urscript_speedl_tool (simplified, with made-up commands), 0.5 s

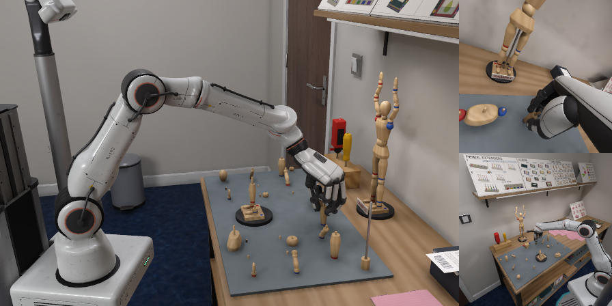R 270 624 1173, 1 100 0, 89 0 -46, 13, tips 21 47 177, 34 80 179, 9 82 179, -14 57 94, -31 56 85. Camera 697, -1 35 94, 100 3 0

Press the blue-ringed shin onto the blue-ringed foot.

speedl(in_tool([0.000, 0.001, -0.007, 0.00, 0.00, 0.00]), a=5)
rq_move(255)
set_thumb([0.004, 0.045, -0.015])
set_index([-0.005, -0.017, -0.007])
set_middle([-0.001, -0.022, -0.008])
set_ring([0.000, 0.000, -0.014])
set_little([0.003, 0.003, -0.013])
